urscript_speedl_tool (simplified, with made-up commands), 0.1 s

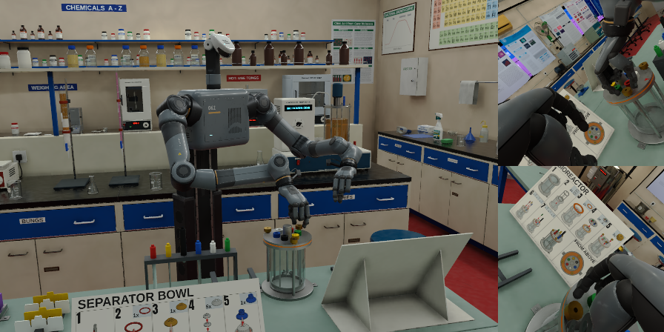R 169 506 1488, 1 100 0, 50 0 -87, 16, tips 16 23 123, 25 69 125, 6 44 72, -13 40 65. L 333 449 1590, -12 94 -32, 33 35 88, 19, tips 16 -22 123, 26 -71 125, 6 -44 74, -13 -41 66. Base. Camera 730, 0 20 98, 100 2 0

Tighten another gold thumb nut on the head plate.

right: speedl(in_tool([-0.057, 0.066, -0.108, 0.00, 0.01, -0.18]), a=5)
right: rq_move(208)
right: set_thumb([0.000, 0.000, 0.000])
right: set_index([0.000, 0.000, 0.000])
right: set_middle([0.000, 0.000, 0.000])
right: set_ring([0.000, 0.000, 0.000])
left: speedl(in_tool([0.000, 0.000, 0.000, 0.00, 0.00, 0.00]), a=5)
left: rq_move(205)
left: set_thumb([0.000, 0.000, 0.000])
left: set_index([0.000, 0.000, 0.000])
left: set_middle([0.000, 0.000, 0.000])
left: set_ring([0.000, 0.000, 0.000])
set_base([0.000, 0.000, 0.00])
